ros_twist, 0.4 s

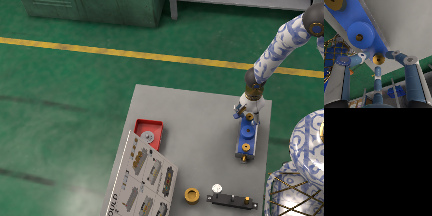R 377 -83 79, -1 0 -100, 46 -89 -1, 43, tips 0 -30 147, 25 14 146, -26 14 147. Base. Camera 417 793 1558, 17 -50 -85, -98 -19 -9

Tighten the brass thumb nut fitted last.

twist: {linear: {x: 0.002, y: -0.004, z: 0.000}, angular: {x: 0.02, y: -0.01, z: 2.09}}
gripper: {position: 0.043}
thumb: {thumb_x: 0.000, thumb_y: 0.000, thumb_z: 0.000}
index: {index_x: 0.000, index_y: 0.000, index_z: 0.000}
middle: {middle_x: 0.000, middle_y: 0.000, middle_z: 0.000}
cmd_vel: {linear: {x: 0.000, y: 0.000}, angular: {z: 0.000}}
